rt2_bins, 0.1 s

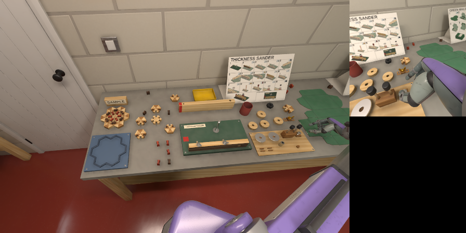R 718 -337 109, 4 65 -76, 99 -15 -7, 16, tips 15 21 122, 15 68 123, 6 36 86, -9 32 78, -18 32 70. Base. Camera 26 194 829, 57 20 -80, 33 -94 0

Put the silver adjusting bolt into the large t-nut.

0 128 128 115 133 125 130 227 129 130 128 129 124 128 128 128 128 128 128 128 128 128 128 128 128 128
